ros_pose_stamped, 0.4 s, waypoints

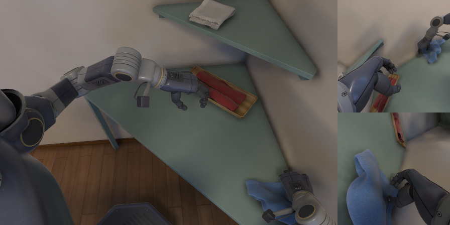R 548 -382 26, 31 -24 -92, 71 70 5, 33, tips 15 23 124, 24 71 126, 7 71 125, -10 40 66, -22 39 59. L 474 -11 273, 21 -22 -95, -67 67 -31, 40, tips 15 -19 124, 24 -74 125, 6 -74 125, -10 -40 66, -21 -39 60. Base. Camera 144 -233 776, 42 42 -81, 66 -75 -5
right_pose: {position: {x: 0.5484, y: -0.3822, z: 0.0265}, orientation: {x: 0.382, y: 0.902, z: -0.051, w: 0.192}}
right_gripper: {position: 0.0330}
right_thumb: {thumb_x: 0.0150, thumb_y: 0.0229, thumb_z: 0.1244}
right_index: {index_x: 0.0239, index_y: 0.0705, index_z: 0.1257}
right_middle: {middle_x: 0.0066, middle_y: 0.0713, middle_z: 0.1249}
right_ring: {ring_x: -0.0102, ring_y: 0.0403, ring_z: 0.0660}
right_little: {little_x: -0.0217, little_y: 0.0393, little_z: 0.0593}
left_pose: {position: {x: 0.4739, y: -0.0106, z: 0.2725}, orientation: {x: -0.378, y: 0.913, z: -0.145, w: 0.057}}
left_gripper: {position: 0.0399}
left_thumb: {thumb_x: 0.0151, thumb_y: -0.0195, thumb_z: 0.1243}
left_index: {index_x: 0.0235, index_y: -0.0743, index_z: 0.1252}
left_middle: {middle_x: 0.0063, middle_y: -0.0744, middle_z: 0.1253}
left_ring: {ring_x: -0.0096, ring_y: -0.0401, ring_z: 0.0661}
left_little: {little_x: -0.0210, little_y: -0.0387, little_z: 0.0598}
base: {forward: 0.0000, left: 0.0000, turn_left: 0.000}

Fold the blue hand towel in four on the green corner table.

right_pose: {position: {x: 0.5506, y: -0.3852, z: 0.0150}, orientation: {x: 0.382, y: 0.902, z: -0.051, w: 0.192}}
right_gripper: {position: 0.0328}
right_thumb: {thumb_x: 0.0152, thumb_y: 0.0229, thumb_z: 0.1245}
right_index: {index_x: 0.0239, index_y: 0.0702, index_z: 0.1252}
right_middle: {middle_x: 0.0066, middle_y: 0.0719, middle_z: 0.1250}
right_ring: {ring_x: -0.0102, ring_y: 0.0407, ring_z: 0.0658}
right_little: {little_x: -0.0214, little_y: 0.0393, little_z: 0.0594}
left_pose: {position: {x: 0.4738, y: -0.0106, z: 0.2723}, orientation: {x: -0.378, y: 0.913, z: -0.145, w: 0.057}}
left_gripper: {position: 0.0398}
left_thumb: {thumb_x: 0.0152, thumb_y: -0.0198, thumb_z: 0.1243}
left_index: {index_x: 0.0235, index_y: -0.0739, index_z: 0.1252}
left_middle: {middle_x: 0.0063, middle_y: -0.0739, middle_z: 0.1253}
left_ring: {ring_x: -0.0097, ring_y: -0.0402, ring_z: 0.0654}
left_little: {little_x: -0.0207, little_y: -0.0386, little_z: 0.0598}
base: {forward: 0.0005, left: 0.0001, turn_left: 0.000}
